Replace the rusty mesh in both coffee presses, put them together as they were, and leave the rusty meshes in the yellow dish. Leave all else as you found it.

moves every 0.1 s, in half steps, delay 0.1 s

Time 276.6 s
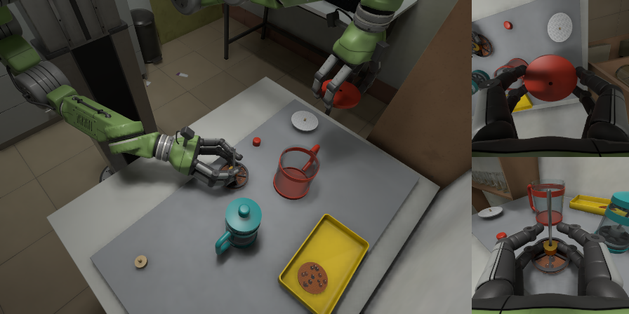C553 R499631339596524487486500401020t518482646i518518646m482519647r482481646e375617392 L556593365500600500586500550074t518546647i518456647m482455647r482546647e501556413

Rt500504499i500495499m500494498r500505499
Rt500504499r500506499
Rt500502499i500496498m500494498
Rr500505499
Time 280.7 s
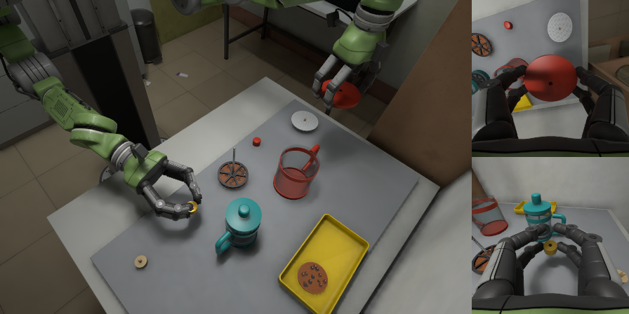C553 R477624310582524448446500416010t518487645i518513645m482518646r482482647e370614397 L556593365500600500586500550074t518546647i518456647m482455647r482546647e501556413

R489550488500506500500
R493534496
R497522500 Li501509499m501512499r501488499
R499510501 Li501509499m501512499r501488499
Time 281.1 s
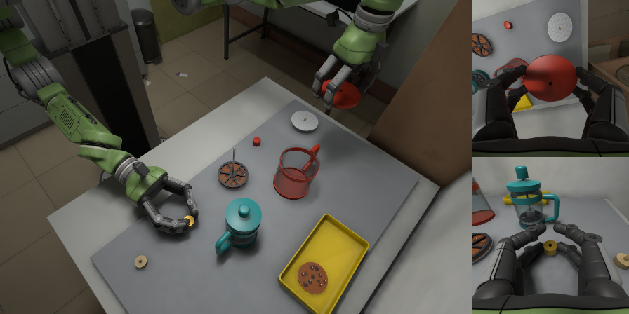C553 R475634308580524445443500418010t518487645i518513645m482518646r482482647e370617397 L556593365500600500586500550074t518546647i518456647m482455647r482546647e501556413

Li501509499m501512499r501488499
Li501509500m501513499r501488499
Li501509500m501513499r501488499
Li501509500m501513499r501488499
Rt500497500i500503500m500497499r500502499 Li501509500m501513500r501488500
Rt500493501i500508501m500503500r500498500 Li501509499m501513499r501488499
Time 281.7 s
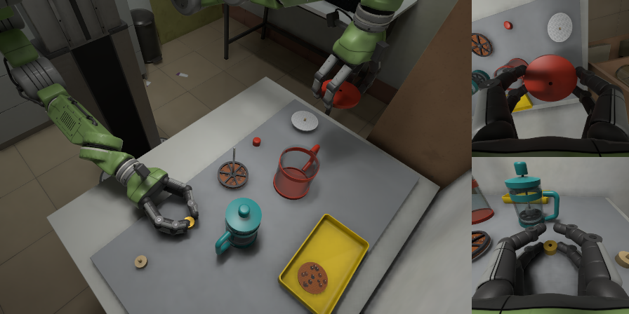C553 R475635308580524445443500418010t518487645i518513645m482518646r482482647e370617397 L556593365500600500586500550074t518546647i518456647m482454646r482545647e501556413

Rt500490501i500511501m500506500r500495500 Li501509499m501513499r501488499
Rt500492501i500509501m500506500r500494500 Li501509499m501513499r501488499
Li501509499m501513499r501488499
Rr500498500 Li501509500m501513500r501488500
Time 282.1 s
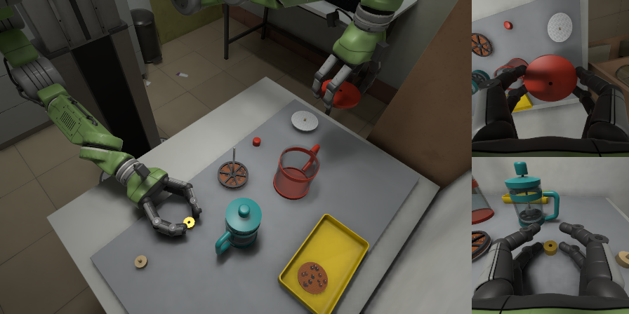C553 R475635308580524445443500418031t518476647i518523646m482523646r482476647e370617397 L556593365500600500586500550074t518546647i518456647m482455646r482545647e501556413

Li501509500m501513499r501488499
Li501509500m501513499r501488499
Li501509499m501513499r501488499
Li501509499m501513499r501488499
Li501509499m501513499r501488499
Li501509499m501513499r501488499
R499496501t500497500i500503500m500503500r500497500 Li501509500m501513499r501488499
R499484501t500491500i500509500m500508500r500492500 Li501509500m501513499r501488499
R499470504t500486500i500514500m500514500r500487500 Li501509500m501512499r501488499
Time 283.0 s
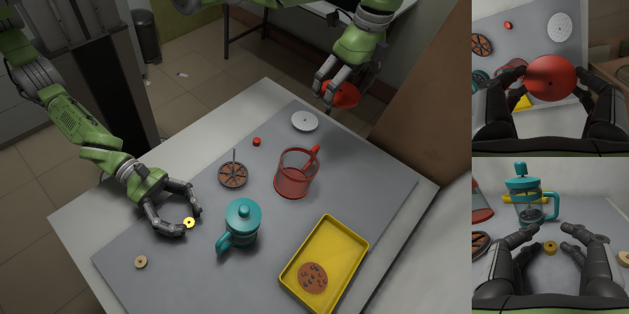C553 R475635308580524445443500418033t518475647i518524646m482525646r482475647e370617397 L556593365500600500586500550074t518546647i518456647m482455647r482546647e501556413

R503460514500496500500t500484500i500517500m500517500r500483500 Li501509499m501513499r501488499
R507460530500490500500t500483500i500518500m500518500r500482500 Li501509499m501513499r501488499
R512474550499482499500t500485500i500516500m500516500r500484500 Li501509499m501513499r501488499
R516490568499476499500 Li501509500m501513500r501488500
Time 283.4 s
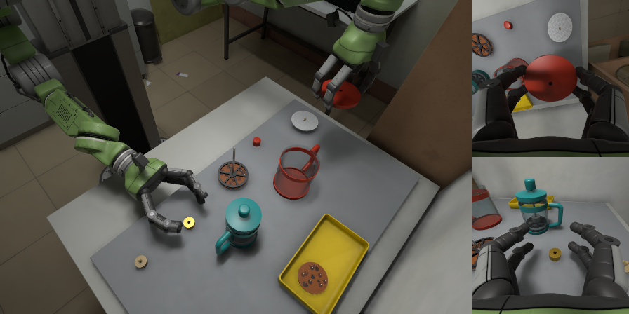C553 R476627313582524449447500415074t518454647i518545647m482545647r482455647e368615399 L556593365500600500586500550074t518546647i518456647m482454646r482545647e501556413

R518500577500472500500 Li501509500m501513499r501488499
R521500580500470500500 Li501509500m501513499r501488499
R521500580500470500500 Li502509499m501513499r502488499
R523500575500470500500r500499500 Li502510499m502513499r502488499
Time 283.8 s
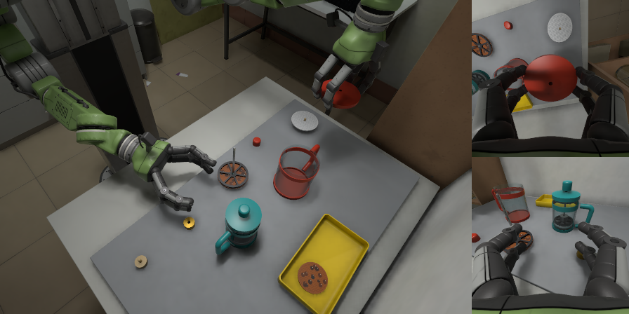C553 R481627330591524467466500406088t518448647i518552647m482552647r482448647e364616401 L556593365500600500586500550074t518546647i518456647m482454647r482545647e501556413

R531506559500474500500 Li502510499m502513499r502488499
R542510538501476499500 Li502509500m502513500r502488500
R541514516501482499500 Li502509500m502513500r502488500
R534512501500490500500 Li502509499m502513499r502488499
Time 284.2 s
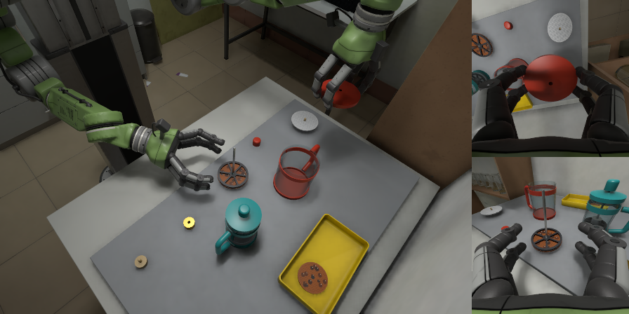C553 R488628341595524482482500402089t518448647i518552647m482552647r482448647e367618398 L556593365500600500586500550074t518546647i518456647m482455647r482546647e501556413

R517506497 Li502509499m502513499r502488499
Li502509499m502513499r502488499
Li502509500m502512499r502488499
R497498500 Li502509500m502512499r502488499
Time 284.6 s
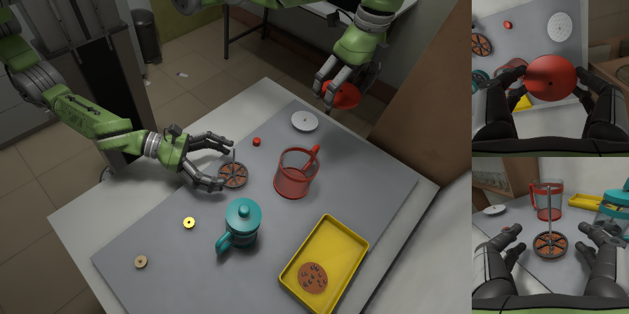C553 R493630341596524487486500401089t518448647i518552647m482552647r482448647e370619396 L556593365500600500586500550074t518546647i518456647m482455647r482546647e501556413

R500500500t500501500i500499500m500499500r500501500 Li502509500m502513499r502488499
R506504500t500505500i500494500m500494500r500506500 Li502510499m502513499r502488499
R514508500t500501500i500499500m500499500r500501500 Li502510499m502513499r502488499
R520510500 Li502510499m502513499r502488499
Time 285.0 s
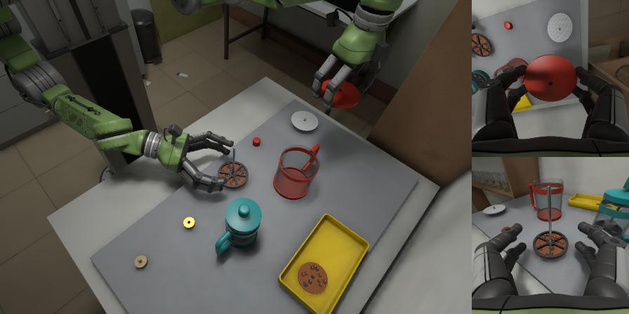C553 R493630341596524486486500401086t518449647i518551646m482551647r482449647e371619395 L556593365500600500586500550074t518546647i518456647m482454647r482545647e501556413

R520512500 Li502509499m502513499r502488499
R516512499 Li502509499m502513499r502488499
R508512500 Li502509499m502513499r502488499
R503506500 Li502509500m502513499r502488499
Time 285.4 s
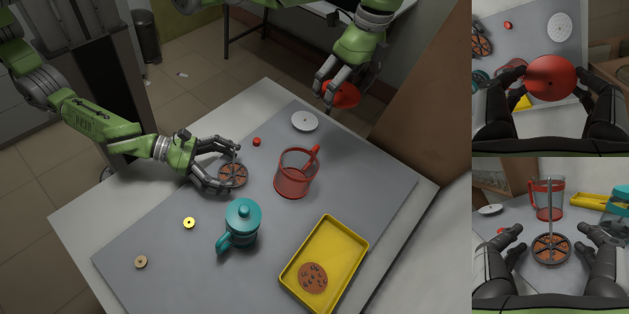C553 R498633340596524486486500401086t518449647i518551647m482551647r482449647e374620393 L556593365500600500586500550074t518546647i518456647m482455647r482545647e501556413

R499502501 Li502509500m502513499r502488499
Li502509500m502513499r502488499
Li502510499m502513499r502488499
Rt500502500i500497500m500497500r500502500 Li502510499m502513499r502488499
R500500500t500504500i500495500m500495500r500504500 Li502509499m502513499r502488499
R503500500i500495500m500495500 Li502509500m502513499r502488499
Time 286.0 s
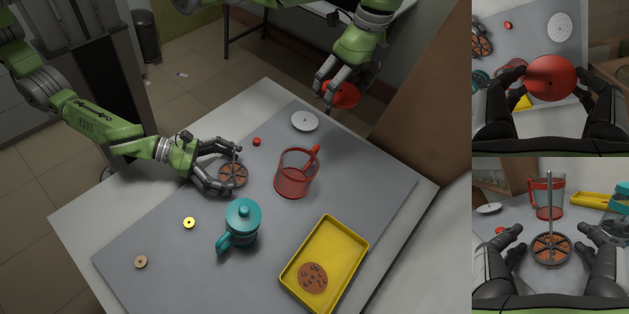C553 R498634340596524486486500401084t518450647i518550647m482550647r482450647e374621393 L556593365500600500586500550074t518546647i518456647m482455647r482546647e501556413

Rt500503500i500495500m500495500r500504500 Li502509500m502512499r502488499
Rt500502500r500504500 Li502509500m502513499r502488499
Rt500502500m500499500r500504500 Li502510499m502513499r502488499
Rt500503500 Li502510499m502513499r502488499
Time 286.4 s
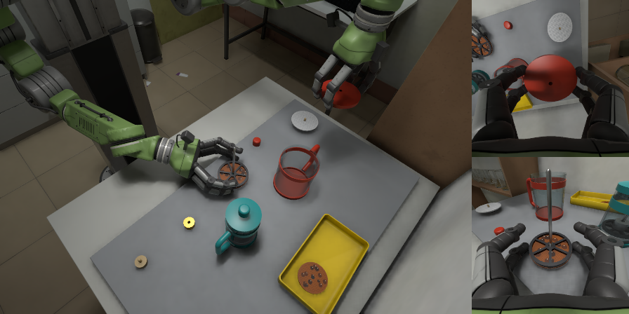C553 R499634340596524486486500401073t518455647i518544647m482546647r482455647e375621392 L556593365500600500586500550074t518546647i518456647m482454647r482545647e501556413

Rt500499500i500499500m500499500r500501500 Li502510499m502513499r502488499
Rt500501500i500494500m500493500r500505500 Li502509499m502513499r502488499
Li502509500m502513500r502488500
Rt500503500i500494500m500493500r500506500 Li502509500m502513500r502488500
Li502509499m502513499r502488499
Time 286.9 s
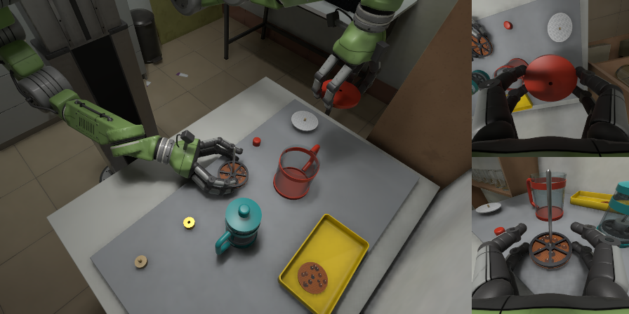C553 R499634340596524486486500401068t518455647i518539647m482544647r482455647e375621392 L556593365500600500586500550074t518546647i518456647m482454647r482546647e501556413

Rt500501500i500505500m500499500r500502500 Li502510499m502513499r502488499
Li502509499m502513499r502488499
R499498501i500505500m500498500r500503500 Li502509500m502513499r502488499
R499496501 Li502509500m502513499r502488499
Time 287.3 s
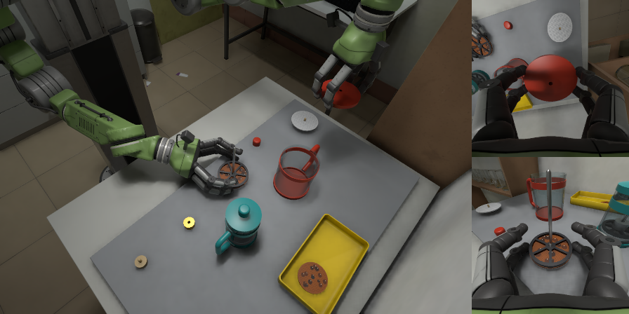C553 R499634340596524486486500401069t518457647i518542647m482545647r482455647e375621392 L556593365500600500586500550074t518546647i518456647m482455647r482546647e501556413

R499490501m500497500 Li502509500m502513499r502488499
R499482501r500504499 Li502509499m502513499r502488499
R499472501m500496500 Li502509499m502513499r502488499
R497462503r500505499 Li502509499m502513499r502488499
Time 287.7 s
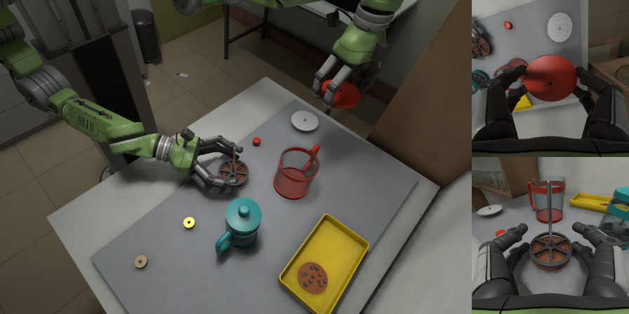C553 R499632340596524486486500401070t518457647i518543647m482545647r482455646e375620392 L556593365500600500586500550074t518546647i518456647m482455647r482545647e501556413

R496452501 Li502509499m502513499r502488499
R499442501m500495500r500505500 Li502509500m502513499r502488499
R499436501 Li502509500m502513499r502488499
R499436501m500494500 Li502509500m502513499r502488499
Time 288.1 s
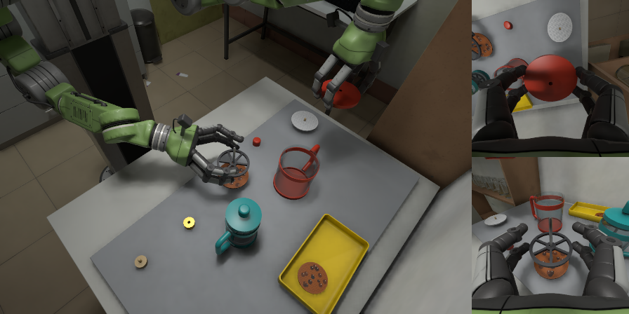C553 R499619340596524486486500401070t518457647i518543647m482545647r482456646e375616392 L556593365500600500586500550074t518546647i518456647m482454647r482545647e501556413

R499436501 Li502510499m502513499r502488499
R499438501r500506501 Li502510499m502513499r502488499
R499446501m500493500 Li502509499m502513499r502488499
R497460500 Li502509499m502512499r502488499
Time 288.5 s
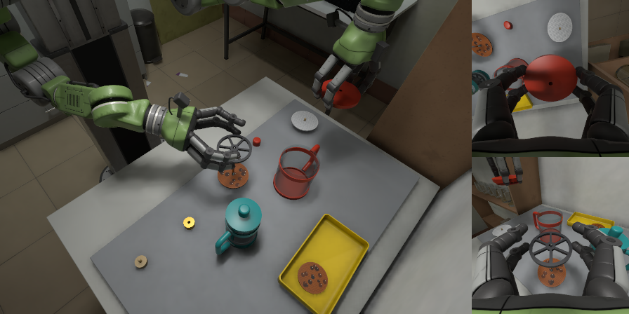C553 R499607340596524486486500401070t518457647i518543647m482545647r482455647e377613391 L556593365500600500586500550074t518546647i518456647m482455647r482546647e501556413

R497478500 Li502509499m502512499r502488499
Rr500507500 Li502509500m502513499r502488499
R499498501m500493499 Li502509500m502513499r502488499
Rr500508499 Li502509500m502513499r502488499
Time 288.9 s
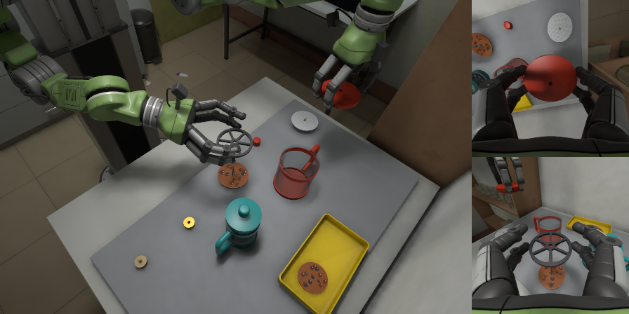C553 R499603340596525486486500401070t518457647i518543647m482544647r482455647e378612390 L556593365500600500586500550074t518546647i518456647m482454647r482545647e501556413

R497498500 Li502510499m502513499r502488499
R487498490499504499500m500493500 Li502510499m502513499r502488499
R476498476499512499500m500492500r500508499 Li502510499m502513499r502488499
R464500457500520500500 Li502509499m502513499r502488499
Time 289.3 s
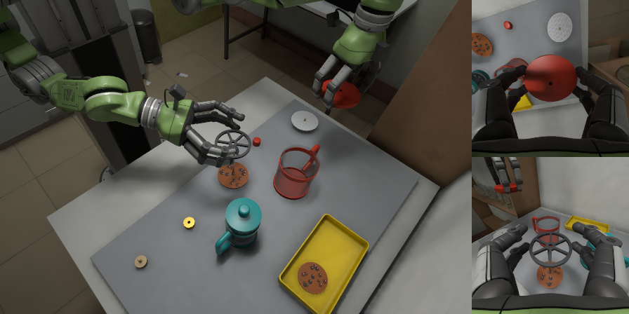C553 R497603338596524484484500401070t518457647i518543647m482545646r482456647e377612390 L556593365500600500586500550074t518546647i518456647m482455647r482546647e501556413

R453500443500526500500 Li502509500m502512500r502488500
R447504437500530500500m500491500 Li502509500m502512500r502488500
R447510437500530500500r500508500 Li502509500m502513499r502488499
R453526440500528500500r500509500 Li502510499m502513499r502488499
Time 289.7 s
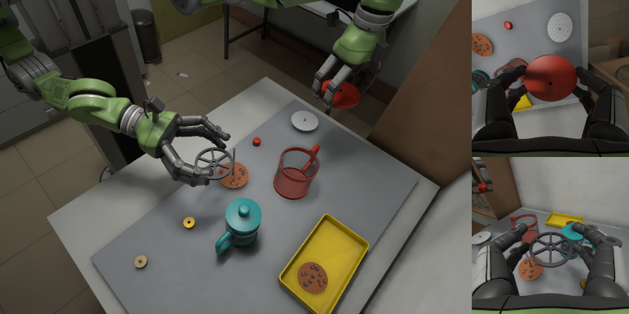C553 R487604325591524466465500406070t518457647i518543647m482544646r482456646e373611393 L556593365500600500586500550074t518546647i518456647m482454647r482545647e501556413

R457544447500524500500m500491500 Li502510499m502513499r502488499
R465560458499520499500 Li502510499m502513499r502488499
R471570467499516499500m500490499 Li502509499m502513499r502488499
R476572473500514500500 Li502509499m502513499r502488499
